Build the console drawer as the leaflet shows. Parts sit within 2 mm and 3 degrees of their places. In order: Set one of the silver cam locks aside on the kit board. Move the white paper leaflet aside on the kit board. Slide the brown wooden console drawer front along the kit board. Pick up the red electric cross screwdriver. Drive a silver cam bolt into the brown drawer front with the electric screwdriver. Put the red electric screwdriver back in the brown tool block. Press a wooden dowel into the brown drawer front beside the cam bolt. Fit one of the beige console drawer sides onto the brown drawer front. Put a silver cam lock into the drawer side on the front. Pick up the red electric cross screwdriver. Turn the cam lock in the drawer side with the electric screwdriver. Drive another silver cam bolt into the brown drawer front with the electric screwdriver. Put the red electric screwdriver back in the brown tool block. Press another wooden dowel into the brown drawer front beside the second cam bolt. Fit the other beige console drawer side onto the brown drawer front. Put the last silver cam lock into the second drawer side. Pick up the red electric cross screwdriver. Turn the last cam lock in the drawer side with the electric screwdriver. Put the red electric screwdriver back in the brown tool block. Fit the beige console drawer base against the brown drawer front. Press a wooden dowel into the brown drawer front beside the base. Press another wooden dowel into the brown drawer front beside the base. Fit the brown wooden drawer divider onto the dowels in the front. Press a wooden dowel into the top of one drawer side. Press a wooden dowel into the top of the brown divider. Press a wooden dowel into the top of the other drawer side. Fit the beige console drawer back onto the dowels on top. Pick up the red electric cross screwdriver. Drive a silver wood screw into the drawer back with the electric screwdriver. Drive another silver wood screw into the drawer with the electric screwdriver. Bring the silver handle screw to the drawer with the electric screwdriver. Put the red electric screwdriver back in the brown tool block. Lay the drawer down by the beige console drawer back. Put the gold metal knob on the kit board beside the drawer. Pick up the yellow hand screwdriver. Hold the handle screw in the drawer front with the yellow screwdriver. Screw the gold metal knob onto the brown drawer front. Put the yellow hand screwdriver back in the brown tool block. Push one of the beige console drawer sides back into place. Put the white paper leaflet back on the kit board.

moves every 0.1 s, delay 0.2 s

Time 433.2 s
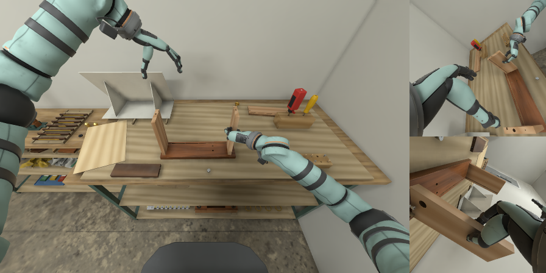C546 R526605360497537593400491501009t511521604i518542605m507543605e602604271 L466548363500600500409500458081t513514601i518407602m503406603e406538304 E500542

R500502499t503530489i497479489m499490494
R500502499
R500503499
R500503498500500500500
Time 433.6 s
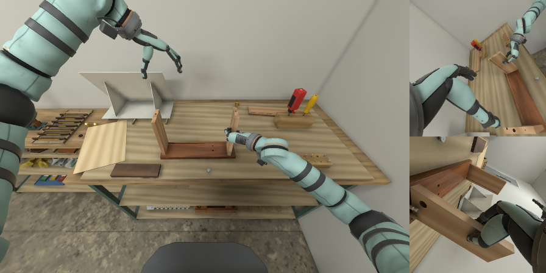C546 R526607361497537593400490501009t510521604i518542605m505543605e602604271 L466548363500600500409500458081t513514601i518407602m503406603e406538304 E500542

R500503499
R500503500
R501503500499500501500
R501503500
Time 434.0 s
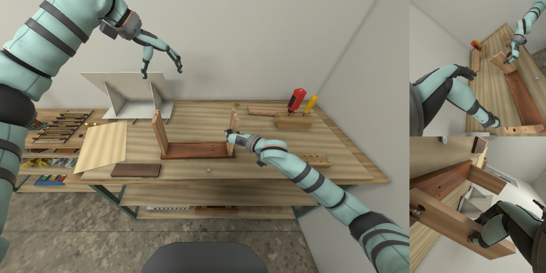C546 R526608361497537593400490500009t508521604i518541605m505543605e602605271 L466547364500600500409500458081t513514601i518407602m503406603e406538305 E500542

hold
R500503501500500500500
R500504500
R501504500500501500500
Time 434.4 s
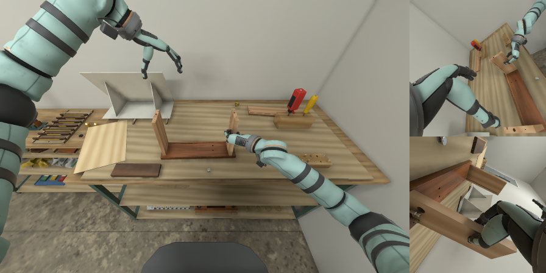C546 R526608360496537593401489500009t508521604i518541605m505543605e602605271 L466548364500600500409500458081t513514601i518407602m503406603e406538305 E500542

R501503501500501501500
hold
R500503500
R500499500500500500500
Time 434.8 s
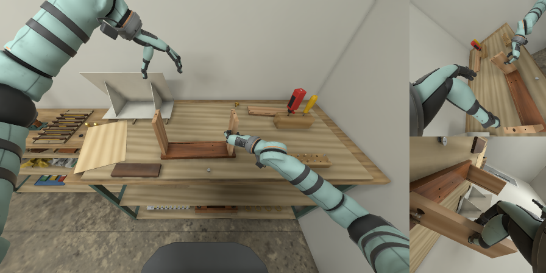C546 R526609360496536593401488501008t507520604i518540605m505542604e601606270 L466548364500600500409500458081t513514601i518407602m503406603e406538305 E500542

hold
Rt507531488i498481490
hold
hold
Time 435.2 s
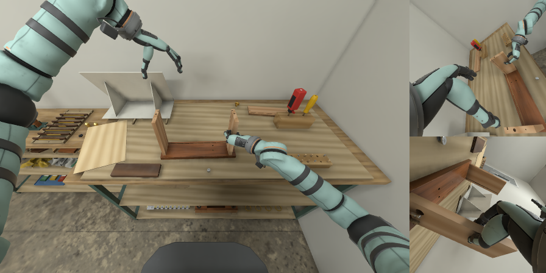C546 R526609360496536593401487501009t507520604i518540605m505542604e601607269 L466548364500600500409500458081t513514601i518407602m503406603e406538304 E500542

hold
hold
R505489503
R508481507
